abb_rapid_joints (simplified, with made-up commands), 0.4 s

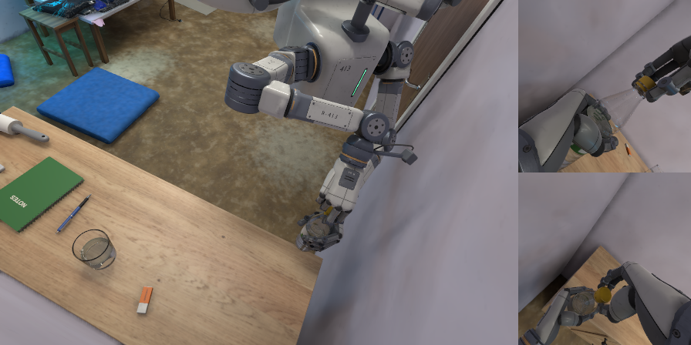R joints 116 51 -108 117 70 -95 101, 451 -219 233, -2 -3 -100, 78 -63 1, 20, tips 9 28 124, 24 62 125, 5 63 125, -10 42 56, -22 42 51. L joints 33 -1 -65 70 73 8 46, 456 -252 132, -2 -100 2, -100 2 -3, 26, tips 16 -12 124, 20 -58 125, 4 -48 125, -12 -56 121, -27 -68 109. Torso joints 586. Camera 649 -569 792, -50 32 -80, 34 93 15
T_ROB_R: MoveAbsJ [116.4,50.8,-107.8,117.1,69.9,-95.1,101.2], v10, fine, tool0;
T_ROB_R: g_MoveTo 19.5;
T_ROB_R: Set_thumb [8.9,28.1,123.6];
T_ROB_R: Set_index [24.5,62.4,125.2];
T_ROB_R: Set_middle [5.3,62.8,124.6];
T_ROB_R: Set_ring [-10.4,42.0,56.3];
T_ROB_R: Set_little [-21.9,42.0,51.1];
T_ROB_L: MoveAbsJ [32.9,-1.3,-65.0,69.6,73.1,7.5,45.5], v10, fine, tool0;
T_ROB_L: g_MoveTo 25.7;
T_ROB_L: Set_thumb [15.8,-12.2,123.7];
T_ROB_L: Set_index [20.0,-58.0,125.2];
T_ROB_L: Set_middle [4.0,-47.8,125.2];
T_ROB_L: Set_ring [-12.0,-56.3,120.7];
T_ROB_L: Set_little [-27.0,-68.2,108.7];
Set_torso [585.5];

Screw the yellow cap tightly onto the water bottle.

T_ROB_R: MoveAbsJ [116.7,50.5,-107.5,116.5,70.4,-95.6,101.1], v10, fine, tool0;
T_ROB_R: g_MoveTo 4.3;
T_ROB_R: Set_thumb [25.3,61.3,110.0];
T_ROB_R: Set_index [21.1,45.5,118.3];
T_ROB_R: Set_middle [5.4,48.0,117.6];
T_ROB_R: Set_ring [-10.3,42.9,55.5];
T_ROB_R: Set_little [-21.5,42.0,51.0];
T_ROB_L: MoveAbsJ [32.4,-1.4,-64.7,69.5,73.0,7.9,45.1], v10, fine, tool0;
T_ROB_L: g_MoveTo 10.3;
T_ROB_L: Set_thumb [15.9,-28.2,122.8];
T_ROB_L: Set_index [19.7,-47.1,121.8];
T_ROB_L: Set_middle [4.9,-38.8,120.6];
T_ROB_L: Set_ring [-11.9,-56.8,120.8];
T_ROB_L: Set_little [-27.3,-67.5,108.5];
